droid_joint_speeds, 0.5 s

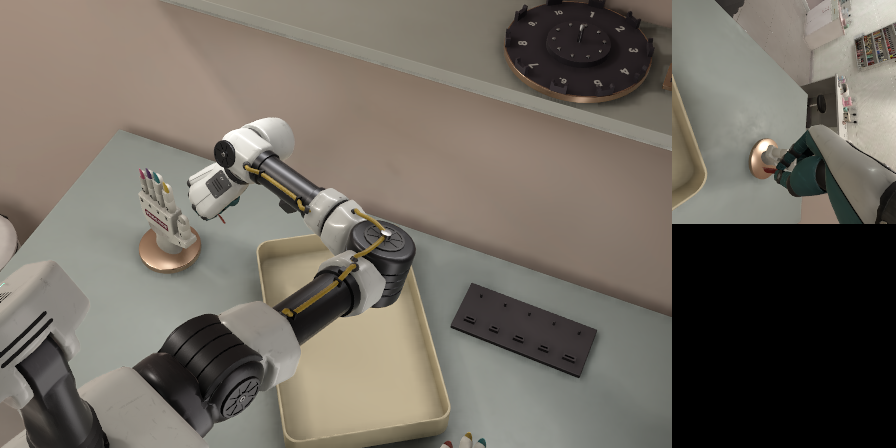R joints 0 69 93 94 -63 -93, 435 -507 989, 41 -23 -88, 20 97 -16, 0, tips 15 41 124, 16 53 126, 6 45 65, -10 42 58, -22 41 52. Torso joints 446. Base. Camera -495 101 2290, 45 -44 -78, -71 -71 -1

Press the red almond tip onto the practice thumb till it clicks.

[0.18, -0.18, -0.19, 0.50, -0.02, -0.86, 1.00, 0.000, 0.000, 0.000, 0.000, 0.000, 0.000, 0.000, 0.000, 0.000, 0.000, 0.000, 0.000, 0.000, 0.000, 0.000, 0.000, 0.000, 0.000, 0.000]
